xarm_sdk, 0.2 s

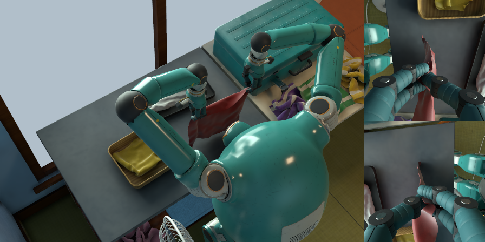R 320 -169 1057, -6 7 -100, -100 1 6, 0, tips 0 -2 145, 12 0 145, -12 5 148. L 323 77 1055, -5 0 -100, 100 -1 -5, 0, tips 0 5 144, 12 -2 148, -12 -3 146. Base. Camera -393 620 2466, 43 -29 -85, -53 -85 2
right.set_servo_cartesian([320.3, -168.7, 1057.1, 176.4, 4.2, -91.1])
right.set_gripper_position(0)
right.move_thumb(0.0, -2.2, 145.0)
right.move_index(11.5, -0.1, 144.8)
right.move_middle(-11.5, 4.8, 147.9)
left.set_servo_cartesian([322.9, 77.1, 1054.7, -177.3, 0.2, 89.2])
left.set_gripper_position(0)
left.move_thumb(0.0, 5.0, 144.4)
left.move_index(11.5, -2.2, 148.0)
left.move_middle(-11.5, -3.4, 145.9)
base.move(0.0, 0.0, 0.0)

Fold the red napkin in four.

right.set_servo_cartesian([338.5, -169.1, 1051.1, 178.2, 4.5, -91.0])
right.move_thumb(0.0, 23.1, 128.7)
right.move_index(11.5, -16.2, 136.1)
right.move_middle(-11.5, -18.7, 134.8)
left.set_servo_cartesian([341.1, 76.6, 1048.7, -178.8, 0.5, 89.2])
left.move_thumb(0.0, -19.0, 129.8)
left.move_index(11.5, 20.5, 134.7)
left.move_middle(-11.5, 16.6, 135.8)
base.move(-0.1, 0.0, 0.0)
